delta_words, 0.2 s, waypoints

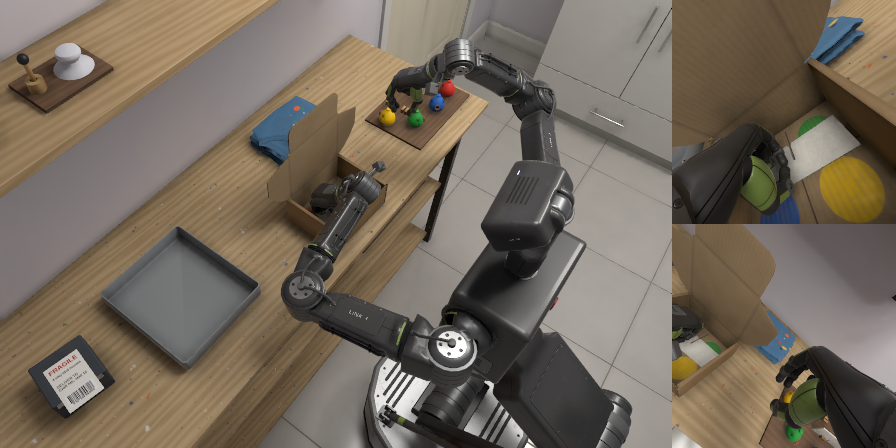R 200 996 1060, -1 100 0, -87 -1 49, 24, tips 15 27 124, 23 66 126, 6 66 125, -10 40 66, -22 39 59. L 17 1211 887, 0 100 0, 81 0 -59, 0, tips 17 -37 107, 19 -51 108, 6 -44 74, -10 -40 66, -22 -39 60. Base. Camera 2015, 2 82 57, 100 -3 0

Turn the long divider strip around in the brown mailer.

R right 0 open 1t500500500i500500500m500500500r500500500l500500500 L down 2 open 1t500495500i500500500m500500500r500500500l500500500 B500500500
